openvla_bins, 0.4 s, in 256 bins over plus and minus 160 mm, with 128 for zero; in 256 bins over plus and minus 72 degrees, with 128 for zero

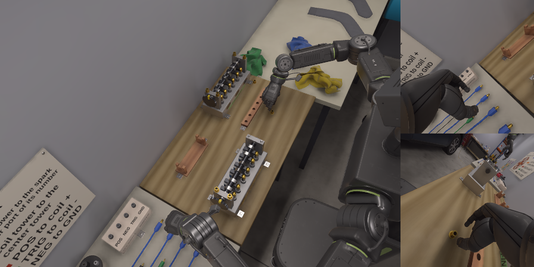R 325 -125 1318, 10 54 83, -56 72 -41, 16, tips 12 20 104, 13 59 105, 6 36 62, -8 33 55, -18 33 50. L -56 285 899, 10 54 83, 84 41 -36, 20, tips 13 -17 104, 13 -62 105, 6 -36 62, -9 -34 56, -18 -33 50. Base. Camera 1108, -10 -55 -83

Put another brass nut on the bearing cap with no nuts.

132 140 141 128 128 128 49 128 128 128 128 128 128 128 128 128 128 128 128 128 128 128 128 128 128 128 128 128 64 128 128 128 128 128 128 128 128 128 128 128 128 128 128 128 128 128 128
